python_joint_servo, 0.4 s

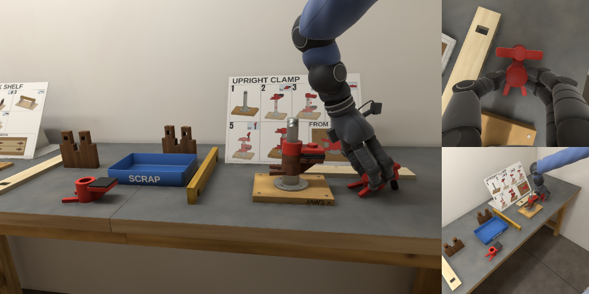R joints 101 24 -128 79 -71 -9 -68, 950 -327 44, 23 -40 -89, -84 -54 3, 35, tips 0 -29 176, 15 29 178, -15 28 178. Torso joints 747. Base. Camera 241 -303 311, 85 45 -29, 46 -89 -3
arm.servo_j([1.764, 0.421, -2.226, 1.377, -1.238, -0.160, -1.188])
arm.gripper.move(0.035)
arm.move_thumb(0.000, -0.029, 0.176)
arm.move_index(0.015, 0.029, 0.178)
arm.move_middle(-0.015, 0.028, 0.178)
torso.move(0.747)
base.move(0.000, 0.000, 0.000)

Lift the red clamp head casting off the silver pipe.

arm.servo_j([1.764, 0.420, -2.227, 1.377, -1.241, -0.161, -1.187])
arm.gripper.move(0.037)
arm.move_thumb(0.000, -0.031, 0.176)
arm.move_index(0.015, 0.032, 0.178)
arm.move_middle(-0.015, 0.031, 0.178)
base.move(0.000, 0.000, -0.001)
